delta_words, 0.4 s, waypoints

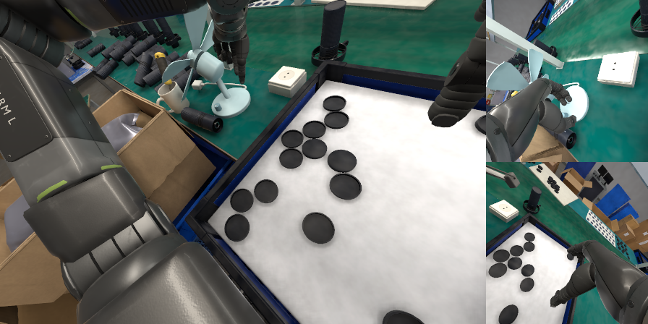R 137 95 120, 0 100 0, 67 0 74, 96, tips 15 -12 123, 21 106 124, 4 106 125, -13 107 122, -28 104 102. L -77 238 429, -20 98 -5, 14 -2 -99, 30, tips 15 -25 124, 23 -69 125, 6 -69 125, -10 -40 66, -21 -39 60. Camera 374, -24 82 52, 96 29 0

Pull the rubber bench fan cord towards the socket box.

R right 1 down 1 tipaway 0 L left 14 down 29 away 63 tipnear 4 cw 2 tipleft 12 close 5t500498500i500499500m500501500r500499500l500500499
